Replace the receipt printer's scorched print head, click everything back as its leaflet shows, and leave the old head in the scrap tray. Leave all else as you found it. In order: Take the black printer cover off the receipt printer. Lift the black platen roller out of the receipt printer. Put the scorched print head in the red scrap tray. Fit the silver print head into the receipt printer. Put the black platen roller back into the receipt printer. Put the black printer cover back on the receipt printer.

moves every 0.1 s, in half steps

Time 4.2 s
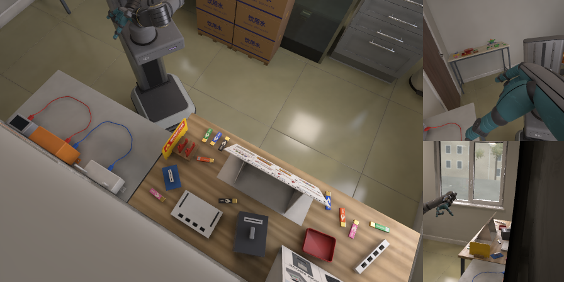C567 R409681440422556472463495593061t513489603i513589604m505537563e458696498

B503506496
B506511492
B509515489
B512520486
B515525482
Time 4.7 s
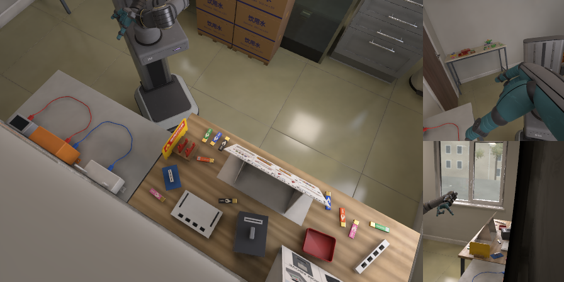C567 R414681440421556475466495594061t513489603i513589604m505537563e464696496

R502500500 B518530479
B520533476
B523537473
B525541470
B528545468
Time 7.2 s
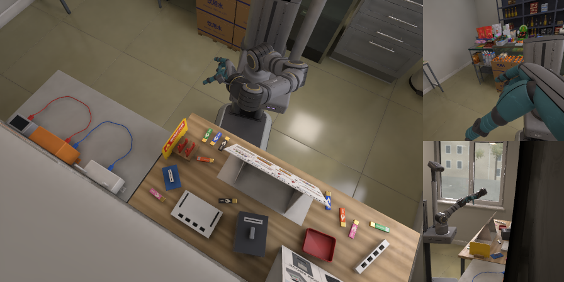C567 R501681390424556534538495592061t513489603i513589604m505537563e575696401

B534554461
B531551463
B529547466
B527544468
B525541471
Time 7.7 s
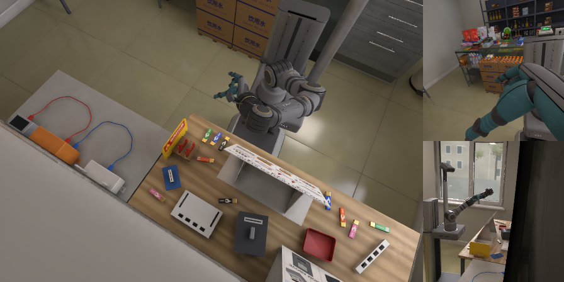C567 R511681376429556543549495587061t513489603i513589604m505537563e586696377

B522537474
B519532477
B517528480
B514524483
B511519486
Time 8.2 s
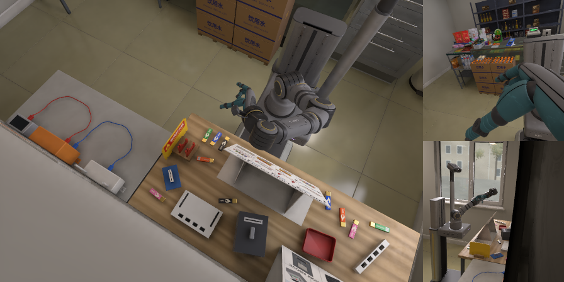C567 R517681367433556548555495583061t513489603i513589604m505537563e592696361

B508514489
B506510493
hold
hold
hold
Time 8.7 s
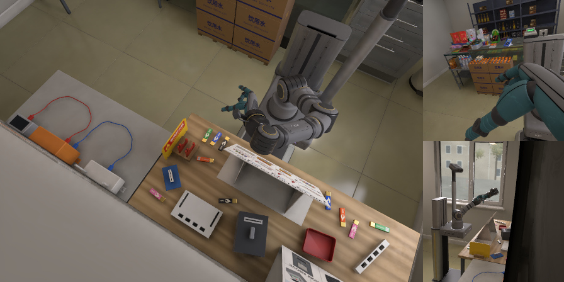C567 R518681365433556550557495582061t513489603i513589604m505537563e593696356

hold
hold
hold
R500496500498496498500
R502490498494488494500
R506482494488476486500
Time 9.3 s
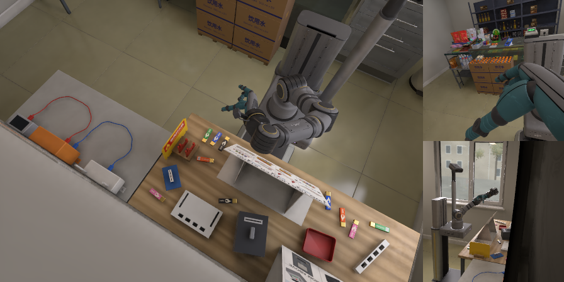C567 R518681365433557548555495583061t513489603i513589604m505537563e593696357

R512472490480460478500e528466532
R516464486474444472500e536456544
R520454484470426466500e543446560
R520448482468410460500e543434578
R518442480466394458500e539426596
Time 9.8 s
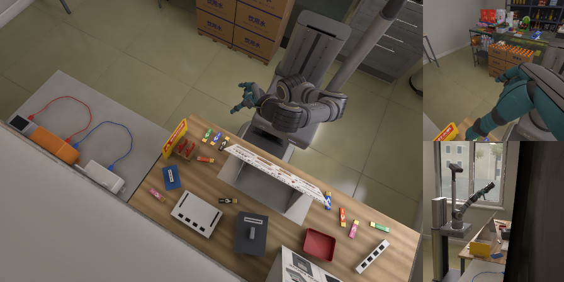C567 R521674361434574513521503598061t513489603i513589604m505537563e600687366

R514440478466378456500e527422612
R508440478466364458500e511422626
R498444476466352464500e487426634
R486452472466344470500
R470466466464340478500
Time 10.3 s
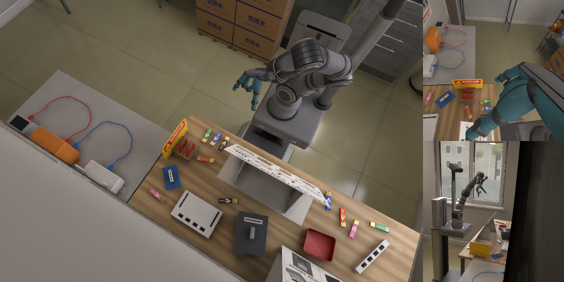C567 R524664355474583451443528577061t513489603i513589604m505537563e602673388

R453484455464340486500
R439508437460344494500
R429534415458350500500
R427564391456358506500e348502542
R431596367456370510500e344518508
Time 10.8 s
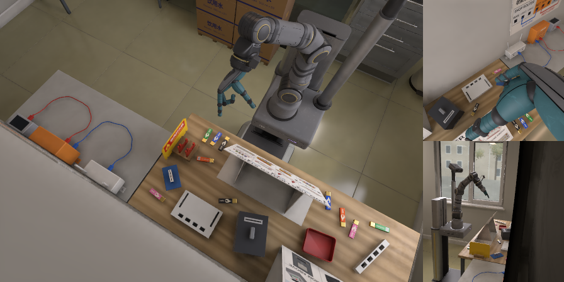C567 R517664342540568439410540486061t513489603i513589604m505537563e580667406

R442630343456382514500e352536470
R462660320460396516500e367550435
R486684310464408518500e387560413
R514700312470420520500e409568397
R538710320474430522500e433572389
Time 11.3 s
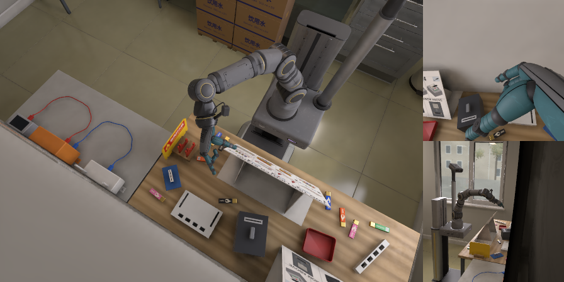C567 R510689315569561461437523426061t513489603i513589604m505537563e555676396

R558712335478438524500e457576386
R572706353482446524500e477574390
R581692377486452524500e493570400
R581672401490460522500e503562412
R575648423494466520500e509554428
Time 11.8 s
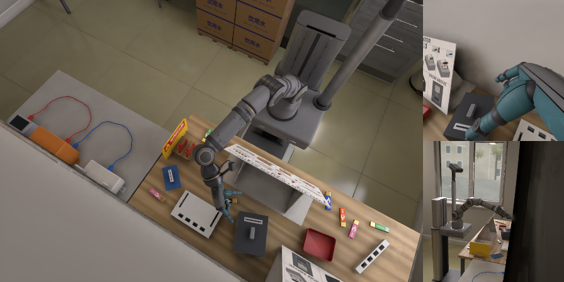C567 R523731285571568482471504404061t513489603i513589604m505537563e549690376

R563618445496474518500e513542444
R548588463496480514500e512532460
R530554478
hold
R506510496
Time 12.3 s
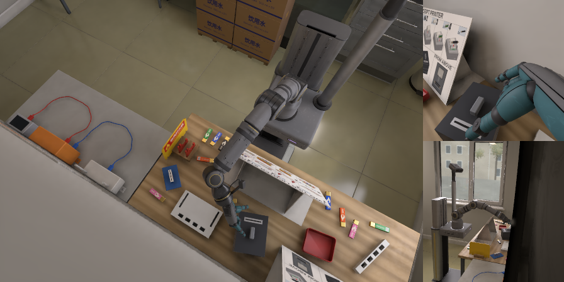C567 R532748277566574489484500401061t513489603i513589604m505537563e551696368

hold
hold
hold
R510514490502500506500t500501500i500499500
R522532478502502510500t500507501i500493501
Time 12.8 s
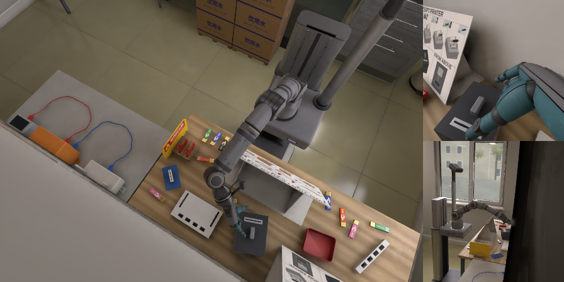C567 R533749277565575489484500401059t513490603i513588604m505537563e551696368

R538554462504502516500t500512501i500488501
R545568453504502520500t500515501i500485501
R542572458502502518500t500504501i500495501
R530570468502502514500t500513500i500487500m501500498
R518562482t500504500i500497500m501500500
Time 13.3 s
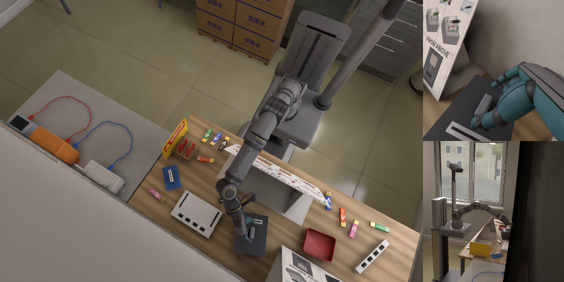C567 R540762269557581490483501401034t513506605i513570606m505537562e554699363

R508554492t500506500i500495500m500500499
R502538498t501517498i501485498m500500498
R500522500t500499500i500502500m500500501
hold
Rt499502499i499496499
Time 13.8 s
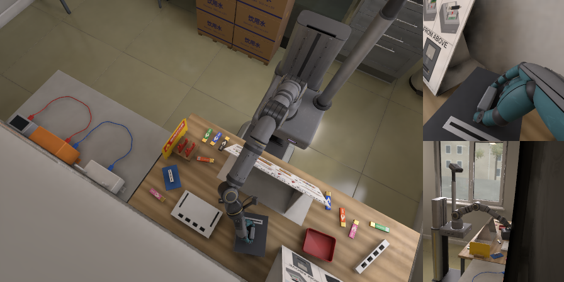C567 R540768269556582490483501402031t513509605i513570606m505537562e554701361

Rt500515497i501482497m500500498
Rt501526494i502472493
Rt502527493i503472492m500500497
Rt502524495i503475494m500500497
Rt502525494i504474493
Rt502527493i504473492m500500497
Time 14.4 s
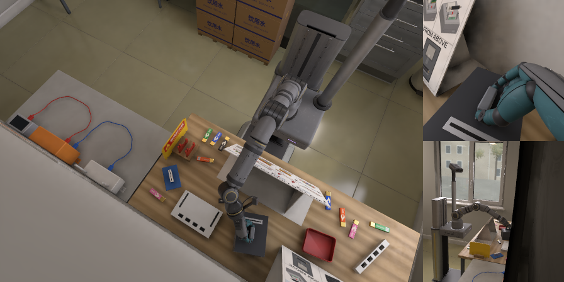C567 R541768269556582490483500402024t513513604i512564605m505537559e554701361

Rt502527493
Rm500500497
hold
hold
Rm500500498
hold
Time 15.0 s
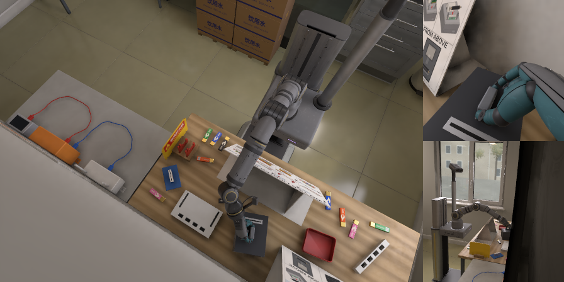C567 R541767269556582490483500401024t512514604i512564605m506537554e554702361

R498492502
R498480502
R498466502
R498452502
R500442502
R500444500
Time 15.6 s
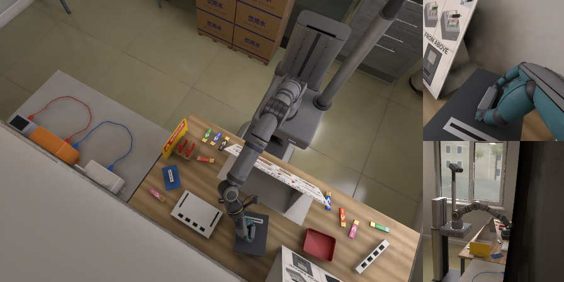C567 R540762269556582490483501402024t512514604i511564605m506537553e555699362

R500456500
hold
hold
hold
R500496500
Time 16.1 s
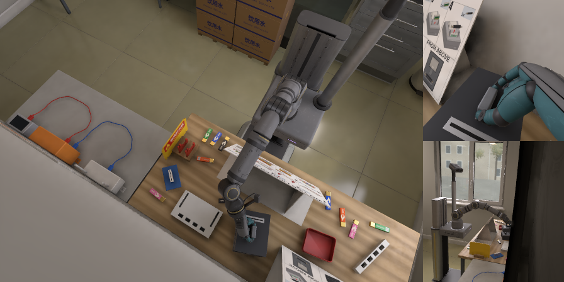C567 R540757269556582491483501402024t512514604i511564605m506537553e556697363

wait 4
R498496500
hold
hold
hold
R494480504500502500500
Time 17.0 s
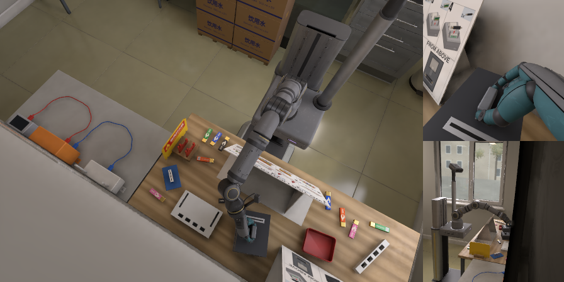C567 R540756269556582490483501402024t512514604i511564605m506537553e556697363

R484466508500504500500
R466462518500508500500
R444474529500514500500
R416492541500520500500
R393504551498526500500
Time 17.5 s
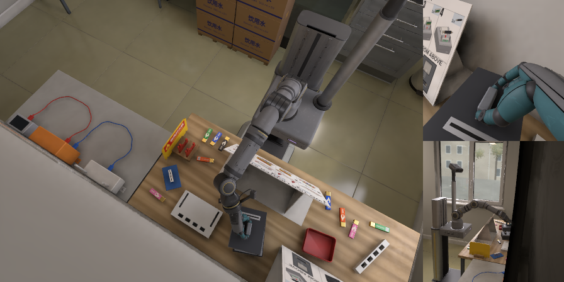C567 R534752272556582487477500403024t512514604i511564605m506537553e555695366

R379514557498528500500
R371518559498530500500
R369524559500528500500e462518516
R367526557500528500500
R367528557500526500500
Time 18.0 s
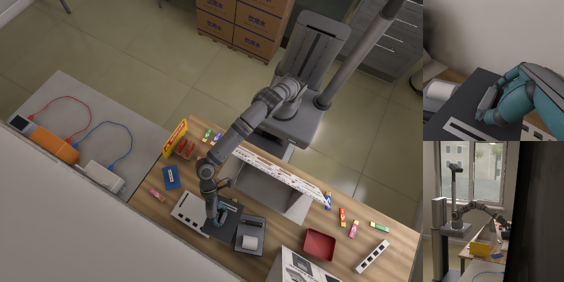C567 R510755282552582477459500409024t512514604i511564605m506537553e548696370

R371530553500526500500
R387540547500522500500
R408552539498518500500
R436564527498512500500
R458572516498508500500
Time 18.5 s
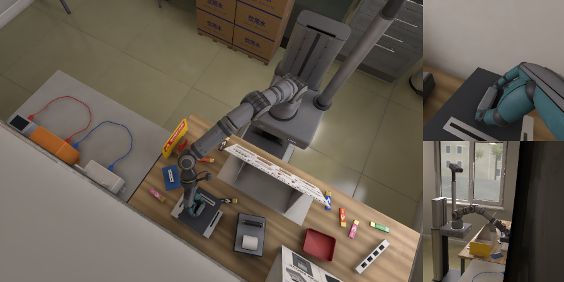C567 R489764290549582469447500415024t512514604i511564605m506537553e539705372

R478570508
R490562504
R496542502500502500500
hold
hold
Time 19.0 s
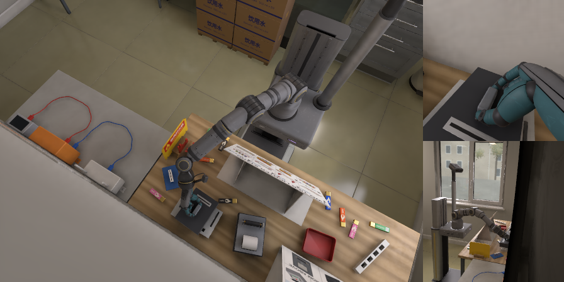C567 R486774291548581468445499416024t512514604i511564605m506537553e536711372

hold
Rt501527493i505472492m500501499
hold
Rt500521496i503479495
Rt500507499i500493499m500500501
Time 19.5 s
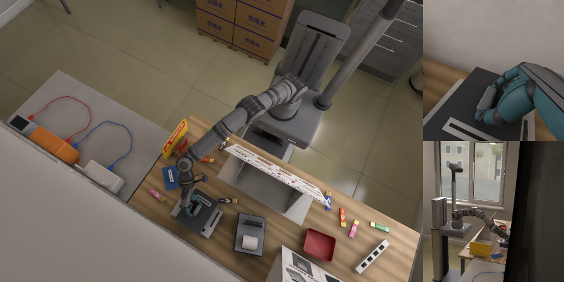C567 R486775291548581468445500416025t513513604i514564605m505538552e536711372

Rt500499500i498501500m500499501
Rt500499500i499501500
Rt500499500i499502500
Rt500498500i499502500
Rt500498500i499503500
Rt500498500
Ri500503499
hold
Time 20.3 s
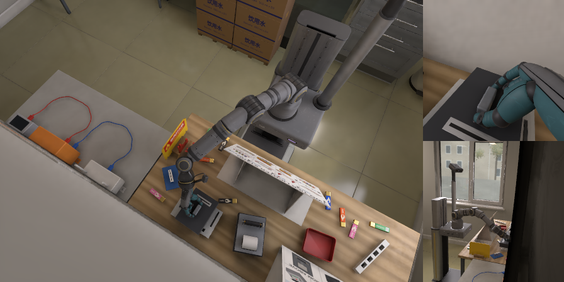C567 R486775291548581468445499416031t513509605i511568605m506537553e536711372

R500496500t500497500i500505500m500500501
R502476500t500496500m500499505
R506452498500498500500t500503500i501496501m500500509
R520438494502494502500t500511500i501488500
R542440490504490502500t500512500
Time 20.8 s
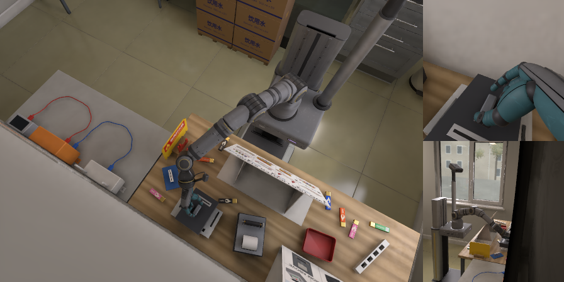C567 R488768291548582469446500416024t513513605i512564606m506537562e537709372

R574456481508482504500t500504500i501497500
R604474473512474504500t501512498i502490498m500500498
R628484467514468506500t500502500i500497500m499500500
R642492464516464506500t500505499i500493499
R648492462516464508500t500513496i501486496m500500498e566460471
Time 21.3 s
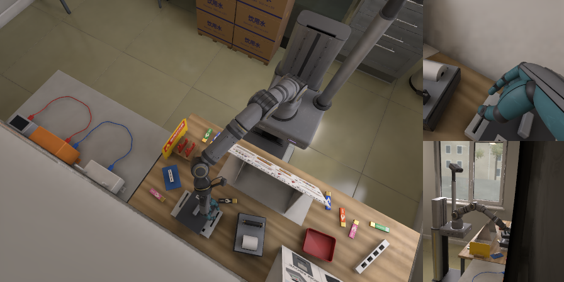C567 R508764286550585484462505408012t513522604i513556605m505537562e545699370

R650494462516462508500t499499500i499502500m500500501
R638494464514466508500i499506501
R618498471512470508500
R584508479508478506500t500496501
R556518487506486504500
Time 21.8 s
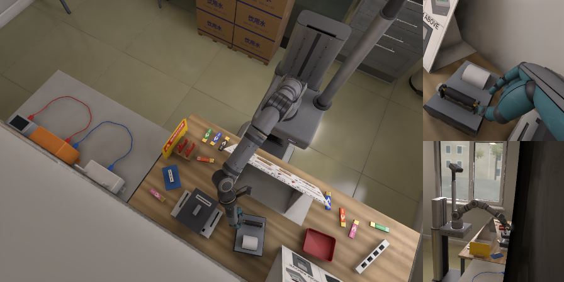C567 R531764280547588501480511403014t512520604i513558605m505537563e556694365

R530518494
R514512498502496500500
hold
R500502500
hold
hold
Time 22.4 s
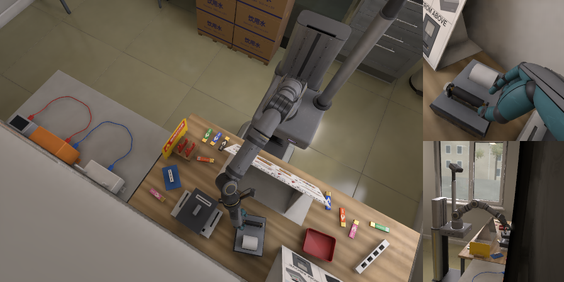C567 R534766280546589503483512402015t512520604i513559605m505537563e557695364

R512504498t500503500i500498500
R528510496t501504500i501497500m500500499
R542520494t501513497i501489497m500500498
R548528491t500502500i500499500m501500500
R538534494t501509498i501492498m500500499
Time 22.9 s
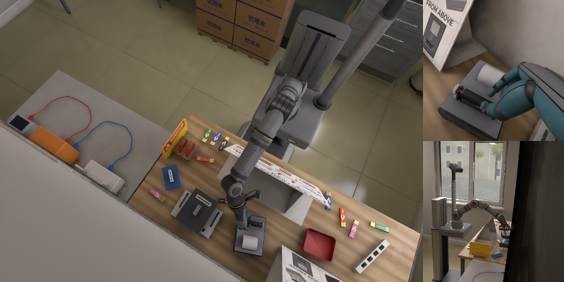C567 R539769279546589503483512402003t513528603i513552604m505537561e559694364

R524534496t499494502i499504502m500500501
R512526500
R506516500t499494501
Rt500497500i500502500
Rt500505500i500497500
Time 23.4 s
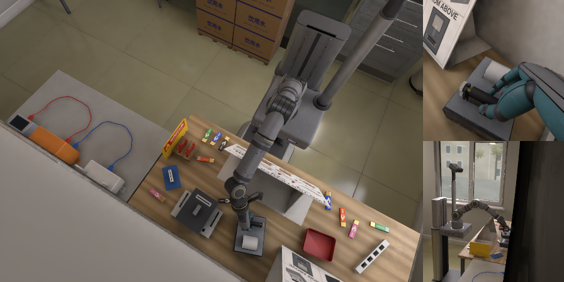C567 R542773278546589503483512402010t512523605i513555605m505537562e559695363

Rt500506500i500494500
Rt500506500i500495500
Rt500502500i501494500
Rt501507498i501493498
Rt502517494i503484494m500500498
Rt503526489i505476488m500500497
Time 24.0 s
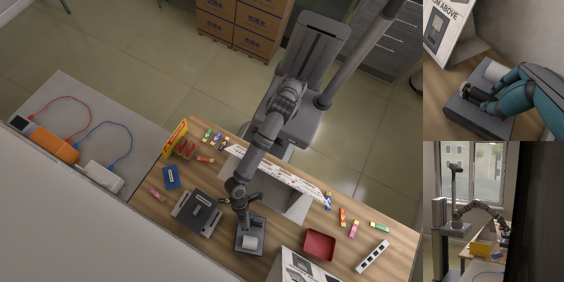C567 R542774278546589503483512402003t513528605i513550606m505537561e559695363

Rt503527488i505475487
Rt503527488i505474487m500500497
hold
Rm500500497
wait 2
R498486500m500500498
R498478500
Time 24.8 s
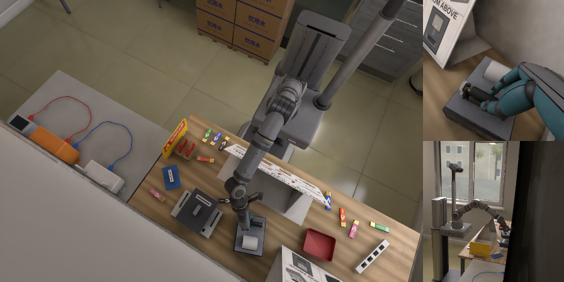C567 R542773278546589503483512402002t512528604i513550605m505537556e559695363

R498466500
R500466502m500500498
R500474502
R500482502
Rt504527488m500501499
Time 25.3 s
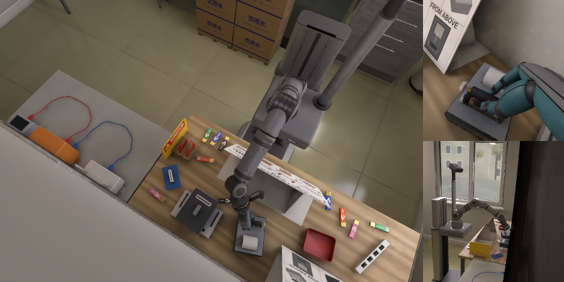C567 R542768278546589503483512402002t512529604i513550605m505537554e560693364

hold
hold
hold
R494478504t504523490i504479490
R486458510t503520492i503481492
R468452522498502500500t503518493i503483493
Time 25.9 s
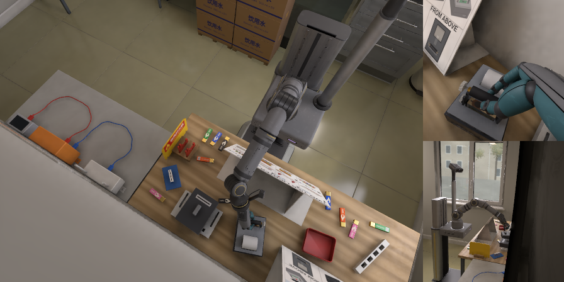C567 R541765279546589503483512402002t513529604i515550606m505538553e561692365

R448462537t502516494i502485494
R423486555496502500500t503515495
R401506569t503514496i502486495
R385520581496500500500t503513496i502487495
R377528587496502500500t502513496e446518523
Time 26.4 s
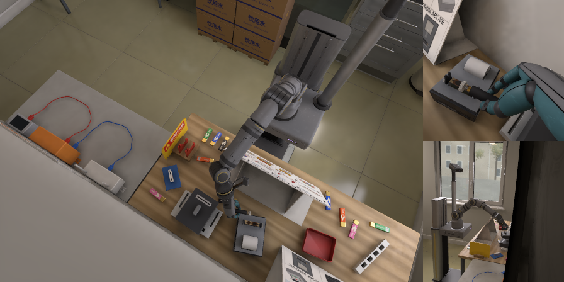C567 R526763290546589500482510402003t513528605i514551606m505538553e555690370

R375530589496502500500
R375530589496502500500i501488496
R383532591494500500500
R397534595494502500500t502512496
R425538603490502502500t501512496
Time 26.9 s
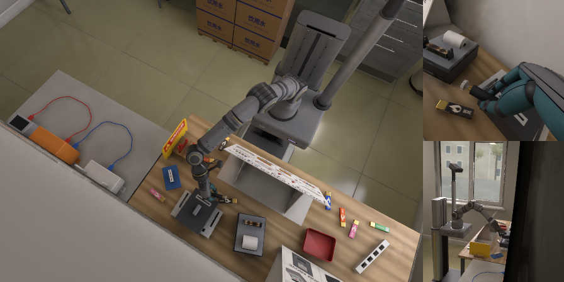C567 R503770307546589497481506402003t514529605i513551605m505538553e544695375

R455546609490504504500
R481558598490502504500
R497568578492502502500
R503580550
R502586528
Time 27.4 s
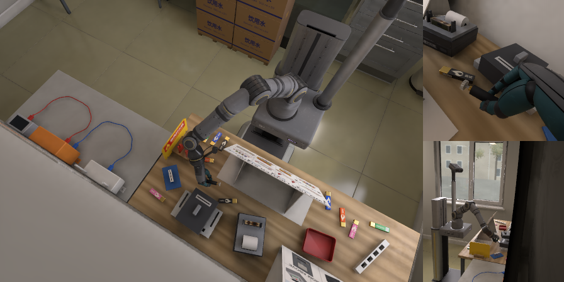C567 R500780322545589491479500402003t513529605i513551606m505538553e539695382

R502582512
R502570504
R500546500
R500526500
hold
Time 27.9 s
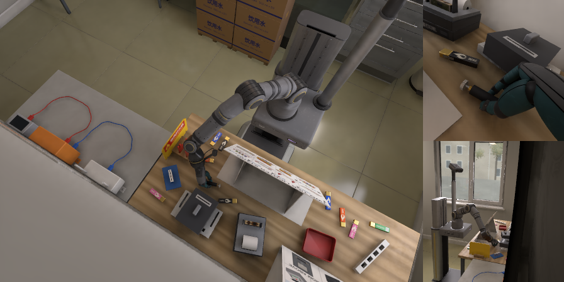C567 R500792323545589491479500402003t514528605i513551605m505538553e535701381

hold
hold
R500500500
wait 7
Rt500511496
Rt500505499i501494499
Rt500499500i500501500
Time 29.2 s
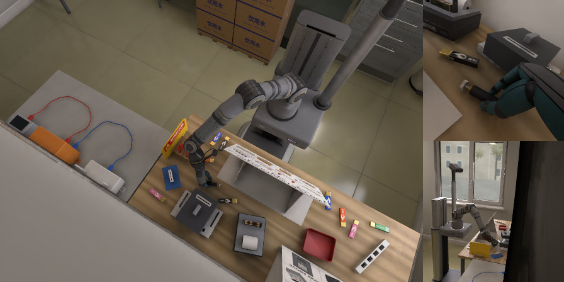C567 R500792323545589491479500402003t513528605i513551606m505538553e535701381

hold
Rt500499500i499502500
Rt500498500i499502500
Ri500503500
Rt500498500
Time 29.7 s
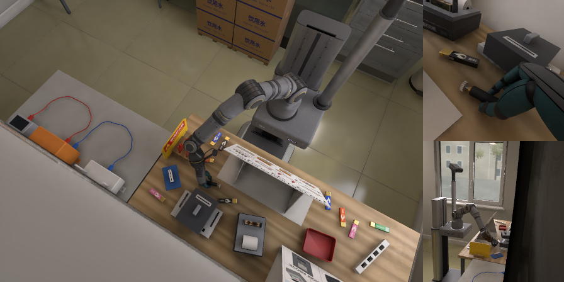C567 R500792323545589491479500402007t513526605i513553606m505538553e535701381

Ri500503500
Rt500498500
hold
R500484500t500496500i500504500m500500502
R500458500t499497500i499502500m500499506
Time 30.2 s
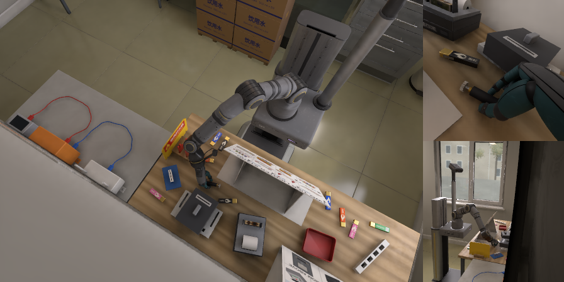C567 R500792323545589491479500402010t513524605i513556605m505538553e535701381

R498426494t499495500i499505500m500498506
R496402486502500502500t500497500i500502500
R492400462504500504500t500498500m500499503
R487410432510498508500m500500502
R499430408512498508500m500500502
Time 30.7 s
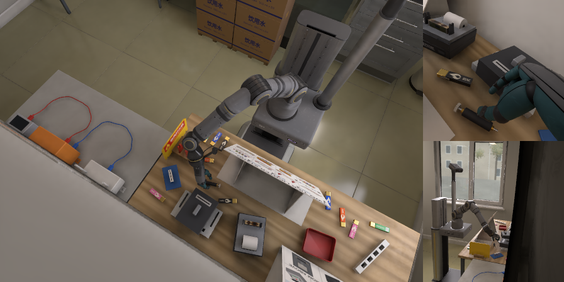C567 R499776319543590492479502402015t513520605i513559605m506536560e540694381

R521446398512498510500
R555458397510498510500m500501501
R589462399508498510500m500501501
R613466401508498508500
R625466403506498508500
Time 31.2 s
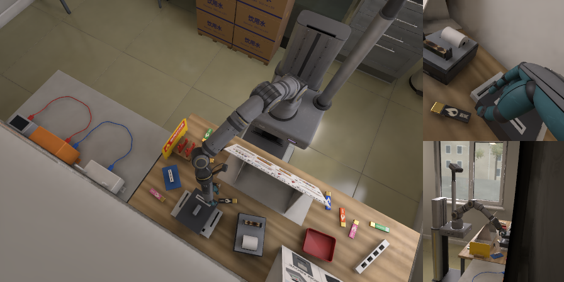C567 R506768302538592499480507402016t513519605i513559605m506536562e548692373

R629468405506498508500
R629468407506496508500
R617478415506498506500
R599496429504498506500
R571516449
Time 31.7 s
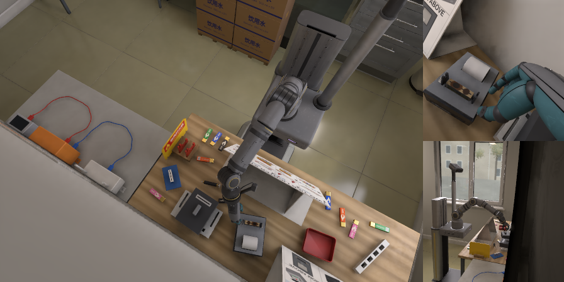C567 R532763283533594505481511402016t513519605i513559605m506537562e560689367

R546536467502498502500
R524538482e512516480
R510528492
hold
R500506500
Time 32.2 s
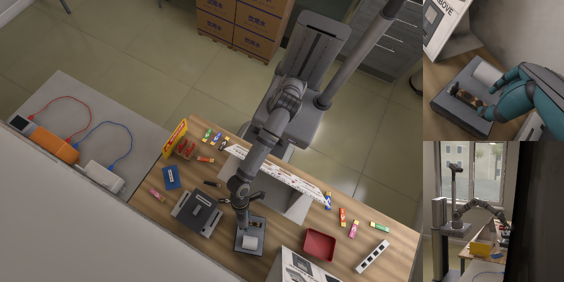C567 R538768279532594506482512402016t513519605i513559605m506537562e563692364

hold
hold
R502500500t500501500i500499500
R510506500t500503500i500498500
R518514498t500509498i501491498m500500499
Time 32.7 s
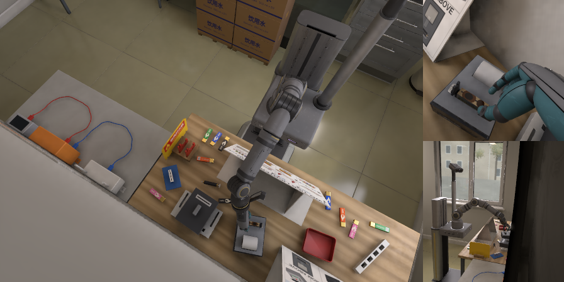C567 R538769279532594506482512402015t513520605i513559605m506537562e563692364

R524526498t500502500i500498500m500500501
R526536498t501508498i501492498m500500499
R520538498t500498501i500502501m500500501
R512534500
R506524500i499504501
